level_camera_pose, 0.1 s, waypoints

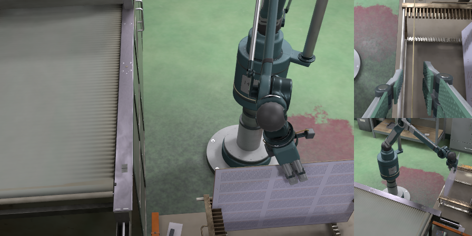R 383 1064 794, 42 91 4, 8 1 -100, 40. Camera 2192, -1 71 70, 100 1 0
R596766448542591504508501400040

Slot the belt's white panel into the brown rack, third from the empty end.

R596761448542591505508501400040
